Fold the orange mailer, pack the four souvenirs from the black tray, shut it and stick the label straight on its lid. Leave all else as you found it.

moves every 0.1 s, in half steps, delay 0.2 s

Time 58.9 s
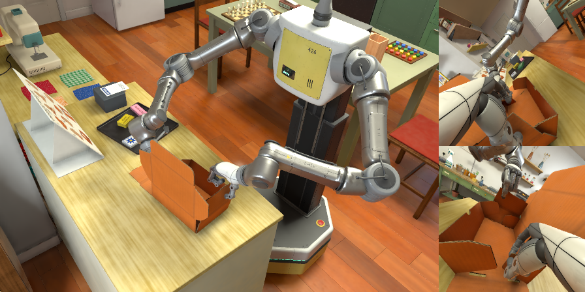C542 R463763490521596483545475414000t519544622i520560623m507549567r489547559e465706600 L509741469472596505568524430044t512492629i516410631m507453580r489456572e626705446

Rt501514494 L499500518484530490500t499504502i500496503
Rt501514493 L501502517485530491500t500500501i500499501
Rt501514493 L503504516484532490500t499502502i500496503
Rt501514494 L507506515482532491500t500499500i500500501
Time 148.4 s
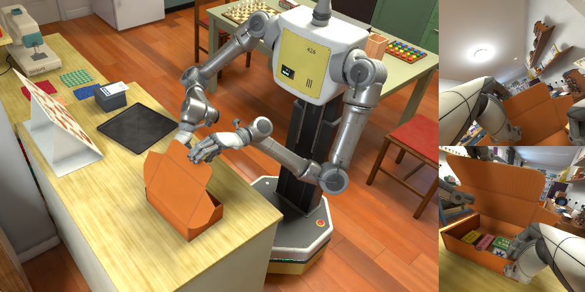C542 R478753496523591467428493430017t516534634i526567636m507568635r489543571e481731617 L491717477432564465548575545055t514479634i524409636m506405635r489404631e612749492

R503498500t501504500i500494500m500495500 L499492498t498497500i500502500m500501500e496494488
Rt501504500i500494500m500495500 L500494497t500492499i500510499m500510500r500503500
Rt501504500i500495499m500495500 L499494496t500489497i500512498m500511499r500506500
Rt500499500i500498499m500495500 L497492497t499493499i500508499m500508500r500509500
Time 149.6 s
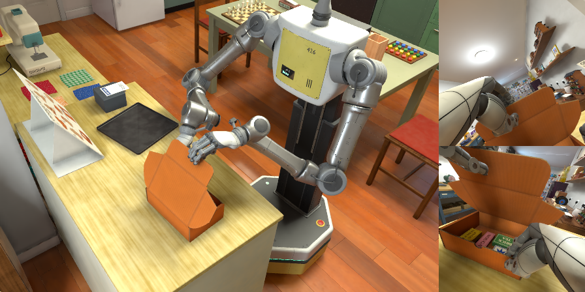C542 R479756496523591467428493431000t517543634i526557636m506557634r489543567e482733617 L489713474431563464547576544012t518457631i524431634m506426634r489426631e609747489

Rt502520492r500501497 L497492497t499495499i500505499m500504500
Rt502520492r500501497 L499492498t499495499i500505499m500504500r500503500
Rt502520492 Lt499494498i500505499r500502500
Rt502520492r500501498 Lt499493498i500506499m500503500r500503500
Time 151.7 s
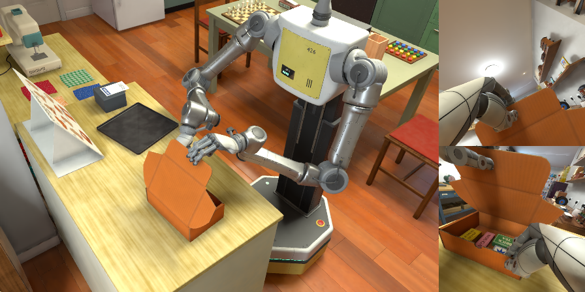C542 R479756496523591466428493431000t517543634i527557636m506557634r488547560e482733617 L487712472421542455530590531000t519450631i525436635m506437634r489438632e613750494

Rt501520492i496486494 L477510475488498510500t500491496m500504498
Rt501519492 L477514472489496509500t500492496i498513495
Rt501519492i495485494 L477518472491496508500t500493497i498514495
Rt501518493 L479524471491494508500t499494498i498515495m499506498
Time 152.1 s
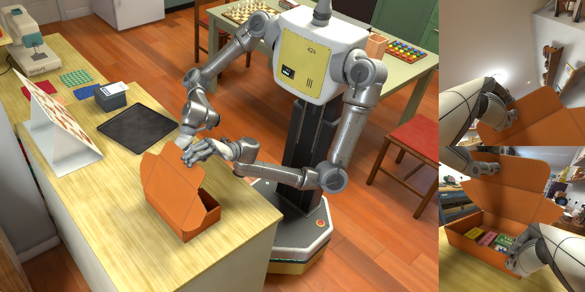C542 R479756496523591466428492431000t518544634i527558636m507558634r488547560e482733617 L482713468418528450521596521000t519448629i525434635m507435635r489436633e611749492

Rt501518493 L479530471489492509500t499494499i498512497m499506498r500507497
Rt501518493 L479534474489492509500t499494498i498512496
Rt501518493 L481536477491492508500t499494498r500507497
Rt501518493 L485538481491492508500t499494497
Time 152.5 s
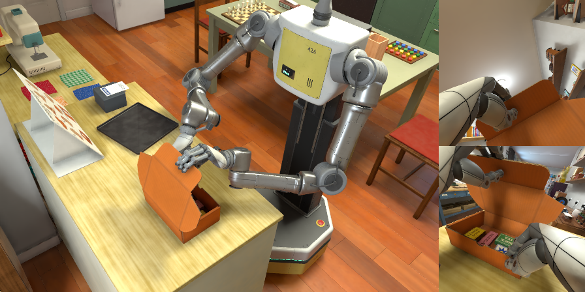C542 R479756496523591466428492431000t518544634i525559636m507558635r488547560e482733617 L478715464419520445514598514000t519447629i525434636m506434635r488434633e608746488

Rt500518492i497484493 L489542486489492509500t499494498
Rt500518493 L491538486492494506500t499495498r500507497
Rt500517493 Lt499495498
Rt500517493i495483493 Lt499494497r501506498
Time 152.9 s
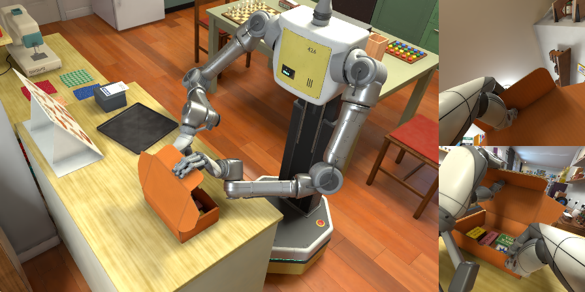C542 R479756496523591466428492431000t518545634i527559637m507558635r488547560e482733617 L475721461421508439506600505000t519447630i524434635m506433636r488433633e603742485

Rt500517493 L498514491t499494497
Rt500517493 Lt499494497
Rt500517493 L498510491503502497500t500497499i499507498m500504499r500503499
Rt500517493 L501504492506508495500t500500501i500501500m500501500r499500500
Rt500517493 L505496493508514494500t500501500i500499500m500499500
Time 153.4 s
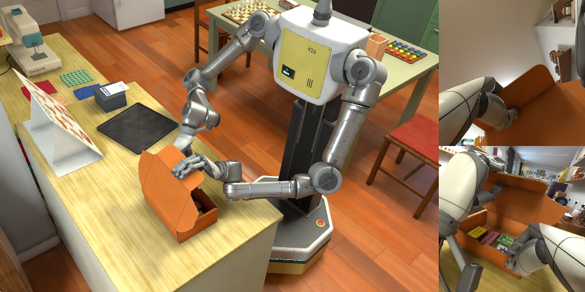C542 R479756495523591466428492431000t518545634i524560636m507558635r488547560e482733617 L475721461421508439506600506000t519447629i524434635m506433636r489432632e603742485

Rt499517493 L506490498508516494500t500501500r500499500
Rt499517493 L507484499508516494500t500501500
Rt499518492m500494497 L508480501506516495500t500501500i500500499m500499500r500499500
Rt499518492 L512478506507514492500m500499500
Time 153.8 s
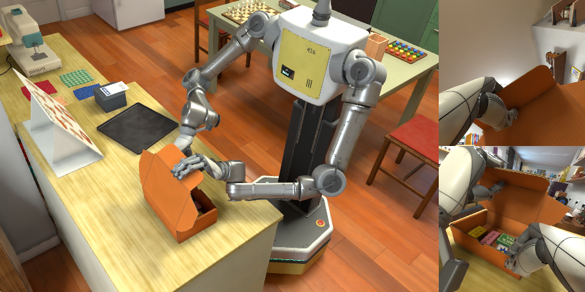C542 R478756495523591466428493431000t518544634i524559636m506557634r488547560e482733617 L475721461416514447511599509000t519448630i525431636m506432636r488431633e606742482

Rt499518493m500495498 L519476513510510490500m500501500
Rt499519492i498485494 L522474518511508491500t501496498
Rt499519492 L525472521511506491500t501494498i500500501
Rt499519492 L524474520511506488500t501494498
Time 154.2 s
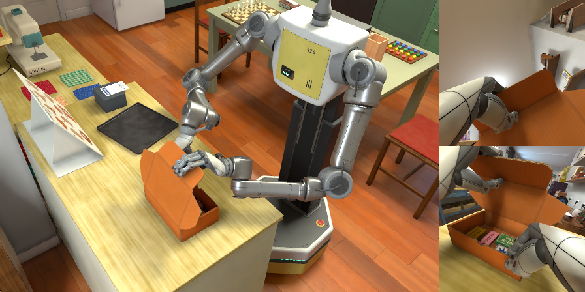C542 R478756496523591467428493431000t517543634i524558636m507557634r488547560e482733618 L477717463413525457520597515005t518453631i525431635m506432636r488430633e613743481

Rt499519492 L522474518511506488500t501495498i499501501
Rt499519492 L518480516508504491500
Rt499519492i497486494
Rt499519492 Lt500499499i500502499
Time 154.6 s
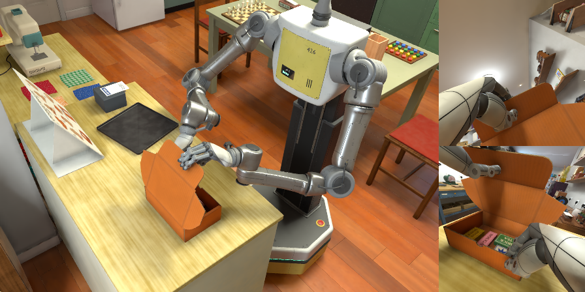C542 R479756496523591467428493431000t517543634i525557636m507557634r488547560e482733617 L481713467413535464528593522001t519448629i524430636m506433636r488430633e615746486

Rt499520492 L501498502
Rt499520492
R501498502500500500500t499520492 L504496505500496500500
Rt499520492 L506494508502488496500t500499500
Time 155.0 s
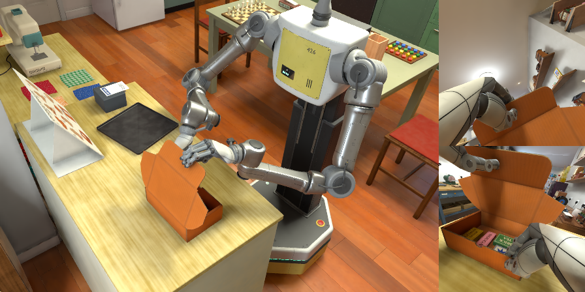C542 R478756496523591467428493431000t517543634i526557636m507557634r488547560e482733617 L482712468414537464530593523000t519448629i524431636m506433636r488430633e615746485

Rt499520492 L507492512502484493500t500500501
Rt499520492 L507492515502482493500
Rt499520492 L503494510502486493500t497515505i501501500m500505500r500507499
Rt499520492 L500494503501492494500i501500500m500506499r500509499
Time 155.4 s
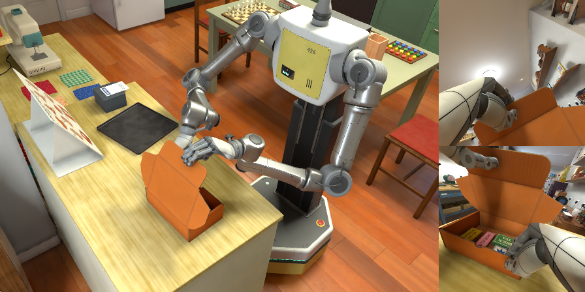C542 R478756496523591467428493431000t517543634i526557636m507557635r488547560e482733617 L483711469419540458531591526001t519449630i524431635m506433636r488430633e613747488

R503498500t499520492 L499494498502496496500m500507499r500508499
Rt499520492 L499494496502496496500m500506500r500507499
Rt499520492 L495494494502498499500m500505500r500506500
Rt499520492 L488492489m500505500
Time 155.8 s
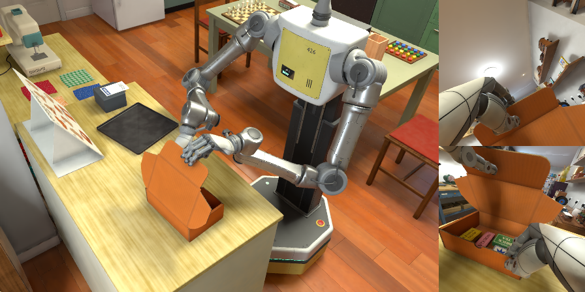C542 R478756496523591467428493431000t517543634i526557636m507557635r488547560e482733617 L483711470423544454533590530011t516463634i525431635m506439635r488440632e610747490

Rt499520492 L486494483500502503500t501488496i499507498m500502498r500499500
Rt499520492 L485494481498504504500t500498500i500502500m500501500r500501500
Rt499520492 L485496481497502505500t500502500i500503500
Rt499519492 L485500484495502507500i500502501m501500500
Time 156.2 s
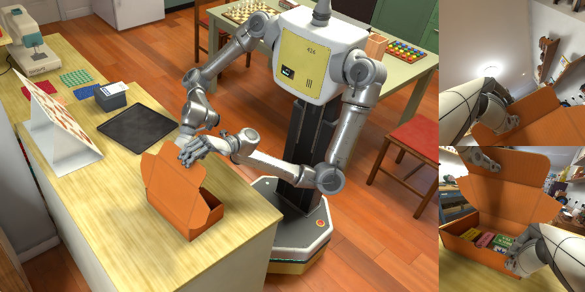C542 R478756496523591467428493431000t517543634i526557636m507557635r488547560e482733617 L480710467422543454533590530004t517459633i524435635m506443635r488443632e608746489

Rt499520492 L486506486493502511500i500504500m500500499
Rt499520492 L489512486492502512500i500505500m500499500
Rt499519492 L492520491489500512500i500505500
Rt499519492 L496526495487500513500t501489497i499505498m500503499
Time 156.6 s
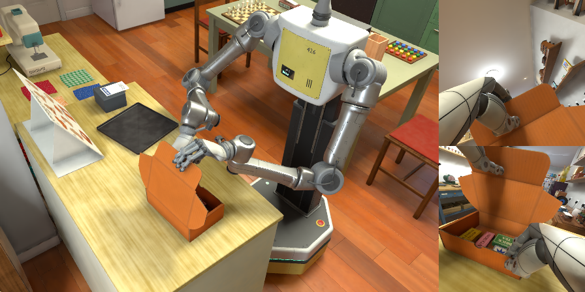C542 R478756496523591467428493431000t517543634i526557636m507557635r488547560e482733617 L476710463419537454527593525007t516463634i525437635m507443635r488445632e606746488

Rt499519492 L497528500489500512500t502477492i498510495m499507497e503494485
Rt499519492 L498530501489498512500t503469486i497515492m499509495e502490483
Rt499519492 L500530500489498512500t502475489i498513494m499510495r501507497e499486480
Rt499519492 L497532497489498512500t501479491i498515494m500513494r501511495e495484478
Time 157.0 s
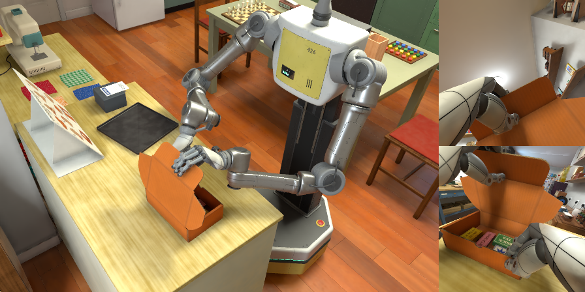C542 R479756496523591467428493431000t517543634i526557636m507557635r488547560e482733617 L475715462417525450519597518000t518456632i524441634m506443635r488443633e607745487

Rt499519493 L494536492489498509500t500481492m500514493
Rt499518493 L491542489491498508500t502479490m499512494r500509496
Rt499517493i495484493 L489546486495496507500t501480490
Rt498516493m499492496 L488548482495496507500t501482491r500511495
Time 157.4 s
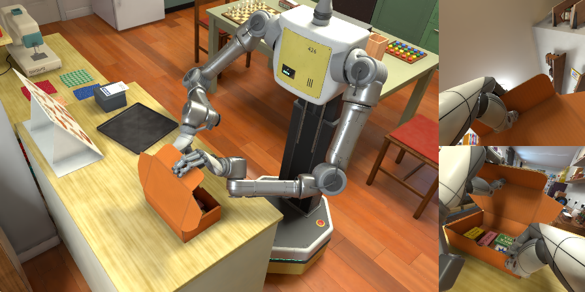C542 R479755496523591466428492431000t518545633i527559636m507558635r488547560e482733617 L475718463416513447510599508000t519451631i524438635m509440637r489440634e606743484

Rt498515494i495481492 L488544482497498503500t501485492i498520492r500512495
Rt498513495m499490495 L491536482t500487493
Rt497512495i495481493 Lt500488494
Rt498512495 Lt500489494i498523491
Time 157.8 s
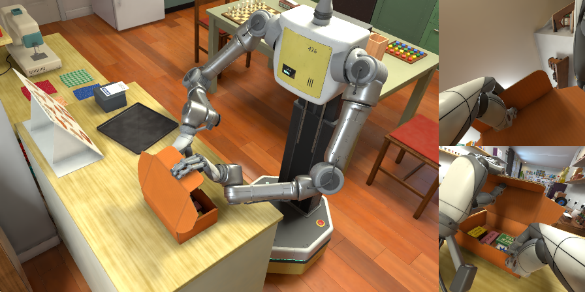C542 R479755495523591466428492431000t518547633i527562637m508560636r488547560e482733616 L474721462416504446503600503000t520445628i524433637m507434639r488434635e603740482

Rt498512495i494478491m498489495 Lt500489494
Rt497511496 Lt500489494
Rt497510496i495477490 Lt500491496i498519493m499516493r501511496
Rt497510495i496479491 L500520490503498497500t500497499i499507498m499506498r500505499
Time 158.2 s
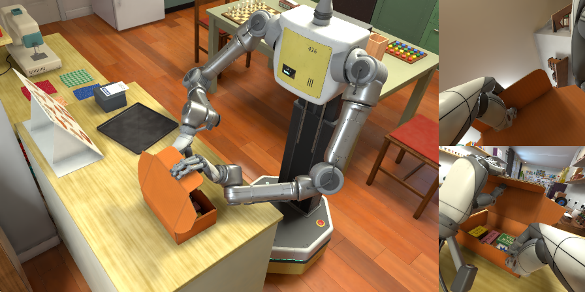C542 R479755495523591466428492431000t518548633i526563638m508561636r488547560e482733616 L474722462416504446504600502000t520444627i525433637m508434639r488433635e602740482

Rt497510496i498478491m499488494 L505510496t500501500i499500500m499500500r499500500
Rt497511495i500478491 L507498502502498499500i499500500m499500500r499500500
Rt497514494i497481492m499492496 L510482510500500503500t500501500r500500499
Rt498516493i496484493m499494497 L518478516t500501500i500500499m500500499r501500499
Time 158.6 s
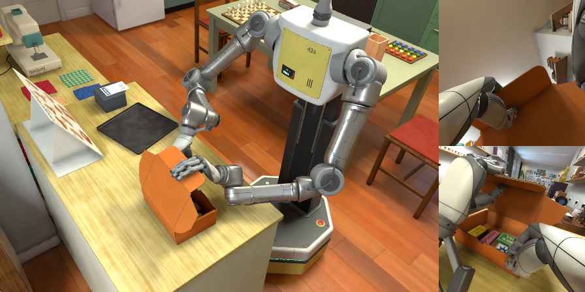C542 R478756495523591466428493431000t518545633i524559636m507558635r488547560e482733617 L474723462416506446505600503000t520445627i525431637m507432639r487431636e604741482

Rt499520493i492487495m500499500 L525480518t500502500i500498500m500497500r501497499
Rt499520492 L526482520t499508501i500495499m500494498r500495499
Rt499520493i494486494m500498499 L524484517t497518504i500493499m500492498r500492498
Rt499519493m499496498 L516490510t496523503i500493498m500494497r500493498
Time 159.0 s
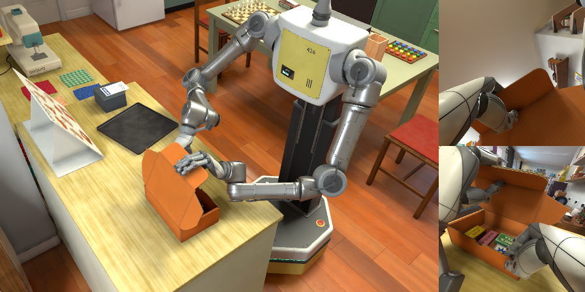C542 R478756496523591467428493431000t517542634i527557636m507556634r488547560e482733617 L478719465416505446504600503006t518452630i525429637m507430639r488430634e607742483

Rt499518493 L507496505498500501500t497520503m500497498r501497498
Rt499518493 Lt499507502i500499500m499500499
Rt498519493 Lt500499501i500502501
Rt498519493 Li500502500r500501500
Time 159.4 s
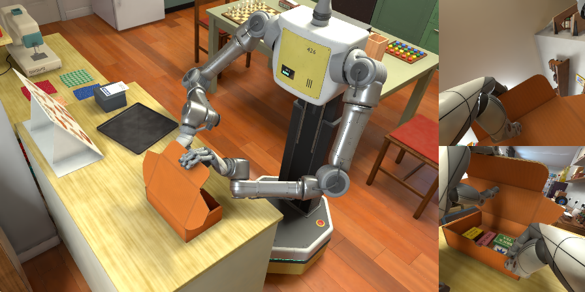C542 R479756496523591467428493431000t517543634i524557636m506556635r488547560e482733617 L480718467416504446504600503037t514476634i525421635m507424635r489423632e610743483

Rt498519493 Lt501491500i501494501m500497501r499500500
Rt498518493 Lt505468496i502467498m500481504r499488502
Rt498518493 Lt510444485i503441485m500445498r498463500
Rt498518493 Lt513436470i503441474m499426483r495436485
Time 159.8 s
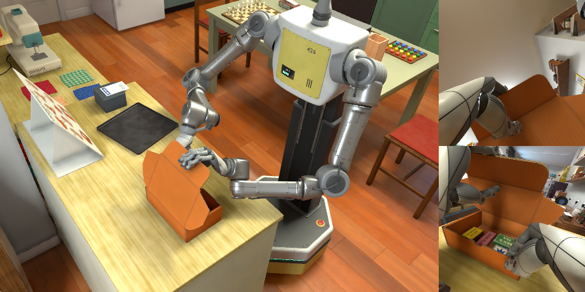C542 R479756496523591467428493431000t517543634i524557636m506556635r488547560e482733617 L480718467416504446503600502033t515469634i525417636m506422636r488423632e610743483

Rt498518493 L503498500t511452469i502461474m498438473r494440476
Rt498518493 Lt506476480i501481483m499468478r495465480
Rt497518493 Lt502492493i500492492m499489489r498488490
Rt497518493 Lt501497497m500495495r499493493
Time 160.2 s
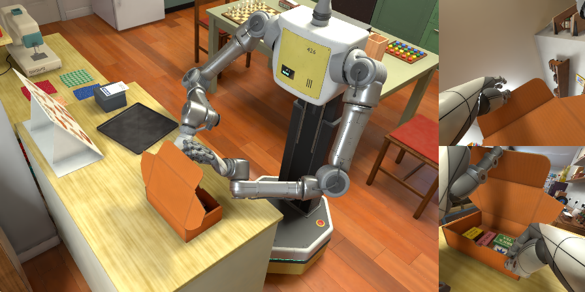C542 R478756496523591467428493431000t517543634i524557636m506556635r488547560e482733617 L480718467416504446503600502038t529400606i529350610m505342618r483353615e610743483

Rt497518493 L501500502t500498498
Rt497518493 L501512502501496494500
Rt497518493 L500526500501492486500r500499498
Rt497518493 L502534499502490483500r500500499
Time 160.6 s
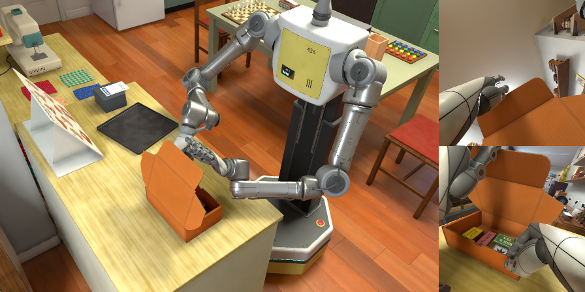C542 R478756496523591467428493431000t517543634i524557636m506556635r488547560e482733617 L480718467416505446504600502039t530395601i529345605m505334610r481343606e609743483

Rt497518493 L502534499503490485500
Rt496518493m500496498 L502526499504494489500
Rt496518493 L503520503504498492500
Rt496518493 L508518507507498492500r500500501
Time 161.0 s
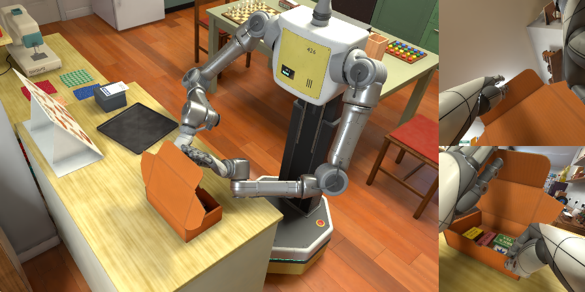C542 R478756496523591467428493431000t517543634i524557636m506556635r488547560e482733617 L480726466421515440515599505039t531395601i529345605m505334610r481343605e610746488

Rt496518493 L510516510508500491500
Rt496518493 L509518508510500490500m500504504e510516525
Rt496518493 L505520503510500490500m500504504r500502502e506514526
Rt496518492 L500524497511500488500i500501501m500502502r500503503
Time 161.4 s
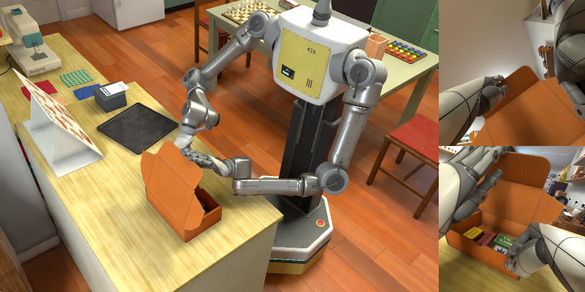C542 R479756496523591467428493431000t517543634i524557636m506556634r488547560e482733617 L481731468423524441522597511040t531395601i529344604m505334610r481342604e613750493

Rt495518492 L497526493510500487500m500499498
Rt495517493 L495526491511500486500i500502503r500501500
Rt495517493 L494526492513500487500i500503504m499500499e493504511
Rt495517493 L496518495509500492500i499505505e493500503
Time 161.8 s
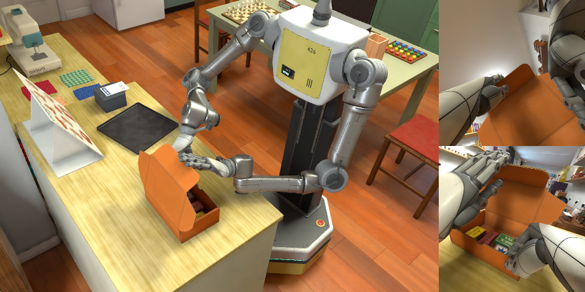C542 R479756496523591466428493431000t517543634i524558636m506557634r488547560e482733617 L481736467425535443531594517041t531395601i530342601m505334609r482343604e613752498

Rt495517493 L499508496505498496500i499506506m499500501r499502502e496500501
Rt495517493 Lm500500501r499502502
Rt495517493 Lr499502502
Rt494517493 Li498503503r499502502
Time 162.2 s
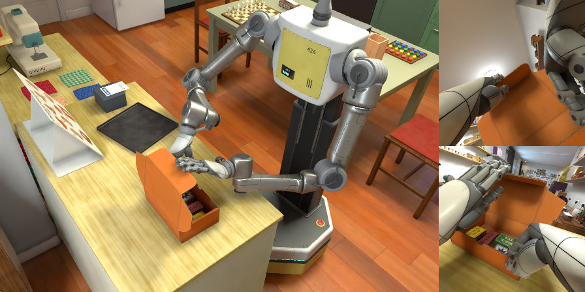C542 R478756496523591466428493431000t517543634i524558636m506557634r488547560e482733617 L480738467427539444534592520040t531395601i530344602m504334609r481344605e613752498

Rt494517493 L500504497503500497500
Rt494517493 L499514498508502494500i498502503
Rt494517493 L499522498512504490500r500501502e499498498
Rt494517493 L497526497513504487500i499502504m500501501e498496494
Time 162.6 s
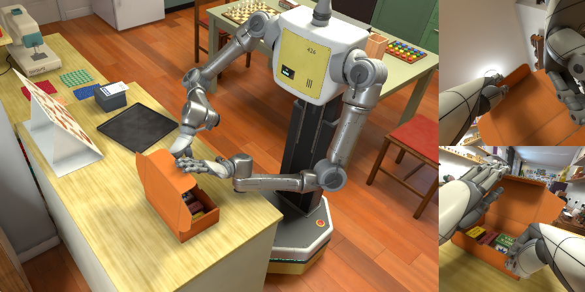C542 R478756496523591466428493431000t517543634i524558636m506557634r488547560e482733617 L480739467427540445535591521040t531395601i529345603m504334609r480345606e612752498

Rt494517493 L496526495513502487500i499504506e493498498
Rt494517493 L495526497513500487500r500501501e490498500
Rt494517493 L495524497513500484500i499506506r500500501e487496497
Rt494517493 L489522493511500486500i499504503e482492491
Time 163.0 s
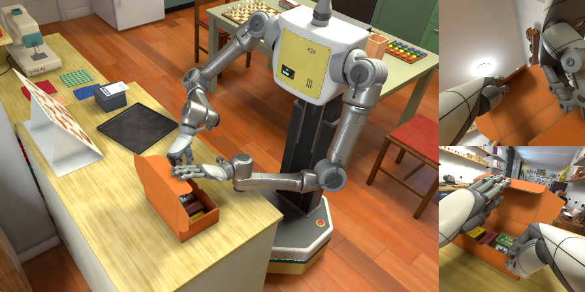C542 R478756496523591467428493431000t517543634i524558636m506556634r488547560e482733617 L479746467430552451544585529039t531395601i529345605m504335610r481344605e612752498

Rt494517493 L486516489508500488500i499506506e479490486
Rt494517493 L490510490i500502501r501500500e484492490
Rt494517494m500497499 Li500501501e492496496
Rt494517493i498485494 L502500499503498497500i500499499m500503504r500499498
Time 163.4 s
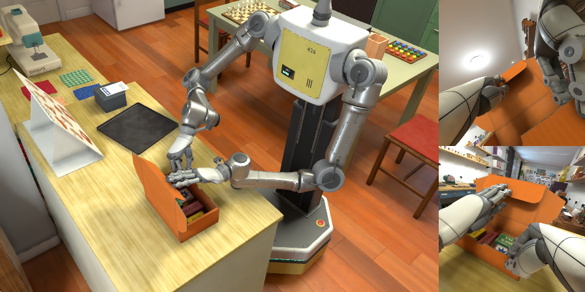C542 R478756496523591467428493431000t517543634i524558636m506556634r488547560e482733617 L477749465434559454550580533039t531395601i528348608m505332608r481343606e610751496

Rt494517493 Li501499499m500504505r500500499
Rt494518493i497486494 Lr500501500
Rt494518493
Rt494517493 L508498507m500505506
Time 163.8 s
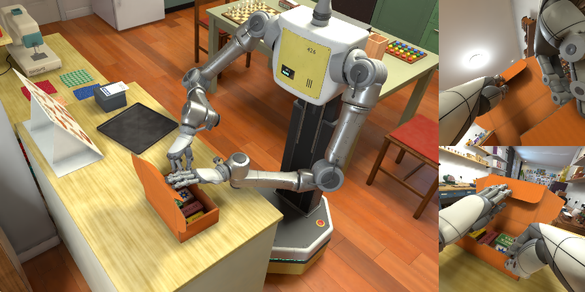C542 R478756496523591467428493431000t517543634i527558636m507556635r488547560e482733617 L477749465435560454550580534040t531395601i529347606m505332607r481343605e609750496

Rt494517493 L524488520502502499500
Rt494517493 L538482528503502497500m500506506
Rt494518493 L545478533502502496500i500499499m500505506e532508502
Rt496511496i498491497m500498499 L545478533502500496500m500505505e531506500
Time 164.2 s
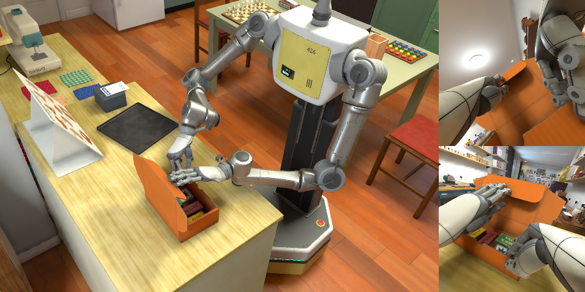C542 R478756496523591467428493431000t517543634i526557636m507556635r488547560e482733617 L481748468435561455551579534039t531395601i529347606m505334609r481344605e613752498

Rt499502500i500498500m500499500 L545476533505500496500
R500498500t500499500i500501500m500501500 L544472532i500499499
R500498500 L544466526500500497500m500502502
R500498500t500500499i499501499m500501499 L549464509500500497500m500499499
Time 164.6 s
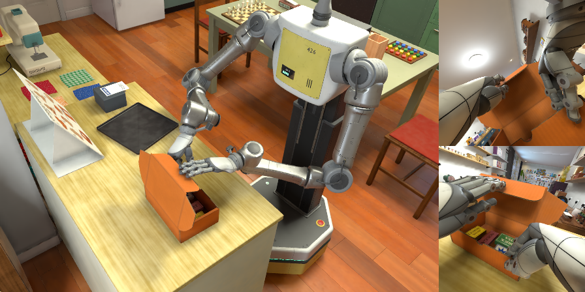C542 R478756496523591467428493431000t517541634i526558637m507557635r488547560e482733617 L490743475436563457553577535037t531395601i529346605m505338613r481344605e619753498

R500496500t500499500m500502500 L555464479503500497500m500496497e539488466
R502488499t499496499i500504499m500504500 L561464451506502498500m500496496e550480447
R502472499t499491500i500509500m500509501r500498504 L564466436e557472441
R501458502t498489500i500511500m500511501r500499505 L565470431503502497500
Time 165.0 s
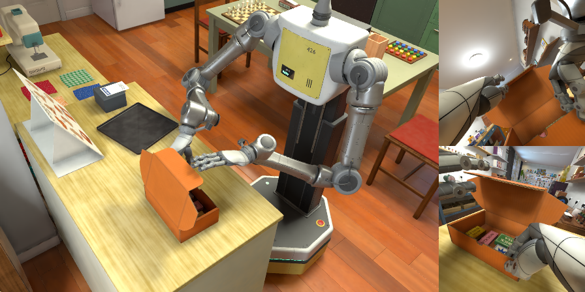C542 R478755496523591467428493431005t517539634i525560636m507559634r488547560e481732617 L502735472437566459555575536039t531395601i529345604m505334611r481344605e630752493

R498454510t498489501i500511500m500512501r500499506e477476498 L565468431505502496500m500501500
R490456519t498489500i500510500m500512500r501499506e476474509 L554472443m500501500
R480462532t498489500i500511500m500511500e478476523 L529484472502500499500m500496495
R479474535t498489500i500511500m500511500r500498504e483480529 L508494494
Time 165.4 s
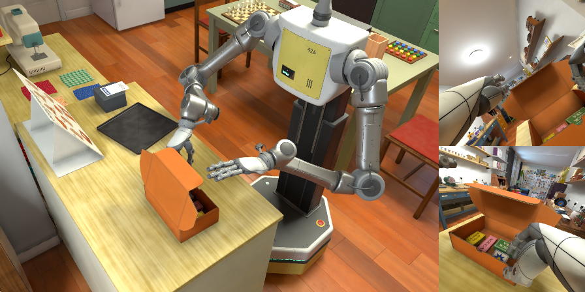C542 R477746497523591467428493431032t514526634i525574636m507574635r489545567e477728618 L515729458437568462557573538036t531395601i529345604m505340617r481344605e643744481

R488488523t498490500i500511500m500511500r500499502
R496494508t499494500m500507500
Rt500498500
Lm500501500
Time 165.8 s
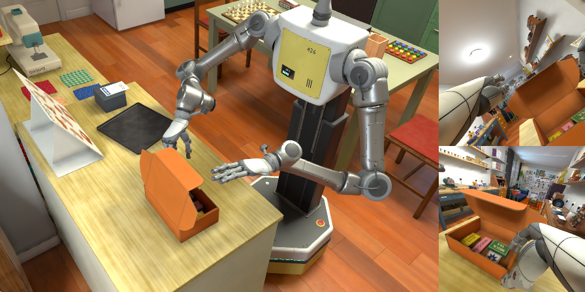C542 R474743502523591466428493431056t513514634i525587636m507587635r489543571e475725622 L516729457438568462557573538037t531395601i529345604m505338615r481344605e644743480

Lm500497495
hold
R500500503
hold
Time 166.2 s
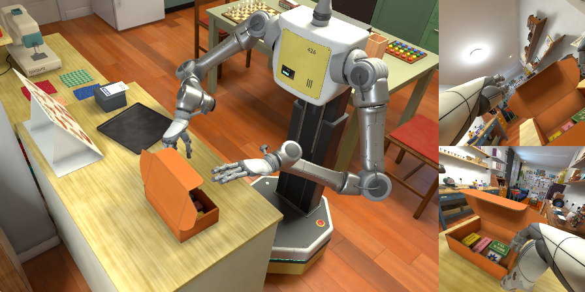C542 R474743502523591467428493431059t512513634i525589636m507588635r489543571e475725622 L516729457438568462557573538037t531395601i529345604m505339616r481344605e644743480

hold
Lm500501500
Lm500497495
hold
Lt498506507i500504504m500495494
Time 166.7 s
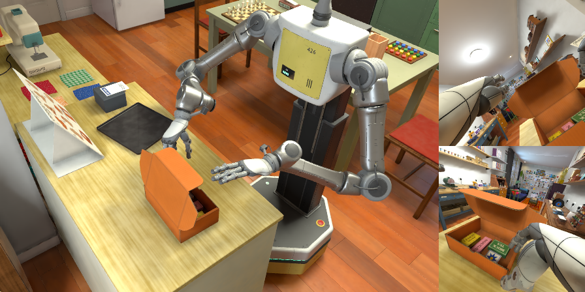C542 R474743502523591467428493431059t512513634i525589636m507588635r489543571e475725622 L516729457438568462557573538037t531395601i529345604m505339616r481344605e644743480

Lt492533526i498514514m500507505r501504505
Lt485569535i497529524m501523515r503513512
Lt483592525i497531522m502538517r506528521
Lt487577508i498527515m501537510r506534519
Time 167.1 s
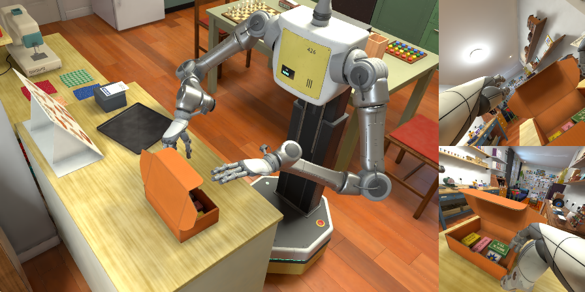C542 R474743502523591467428493431059t512513634i525589636m507588635r489543571e475725622 L516729457438568462557573538049t526415619i528355614m505344621r482346608e644743480

Lt492550496i499515507
Lm500510501r502515505
hold
L502498499t500499500i500503501m500503500r500504501
